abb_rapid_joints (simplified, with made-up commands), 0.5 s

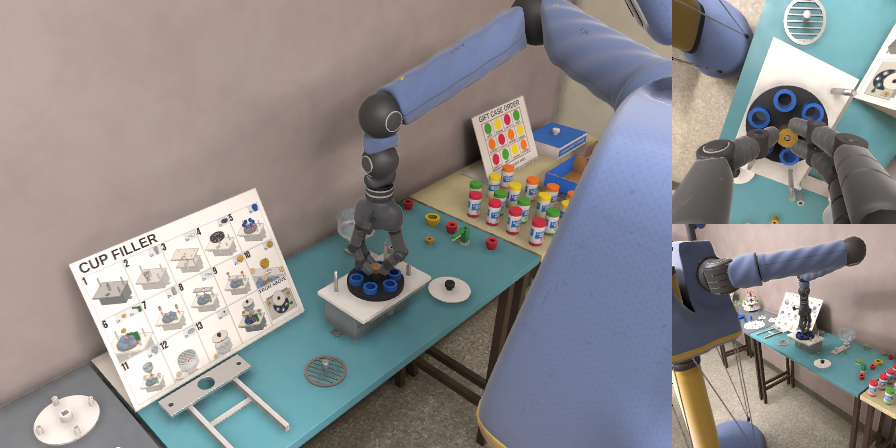R joints 100 36 -114 120 -70 -2 151, 634 -151 163, 0 0 -100, 94 35 0, 12, tips 0 -17 176, 15 15 177, -15 19 178. Torso joints 794. Base. Camera -128 696 961, 62 -59 -52, -69 -72 -1
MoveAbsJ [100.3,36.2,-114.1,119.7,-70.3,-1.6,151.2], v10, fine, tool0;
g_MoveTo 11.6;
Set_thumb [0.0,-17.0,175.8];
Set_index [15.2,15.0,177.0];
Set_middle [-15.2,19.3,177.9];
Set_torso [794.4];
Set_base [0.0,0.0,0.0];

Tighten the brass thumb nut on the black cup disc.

MoveAbsJ [100.0,36.1,-113.8,119.5,-70.8,-1.6,155.1], v10, fine, tool0;
g_MoveTo 0.0;
Set_thumb [0.0,8.8,162.9];
Set_index [15.2,-2.5,169.6];
Set_middle [-15.2,-5.4,167.4];
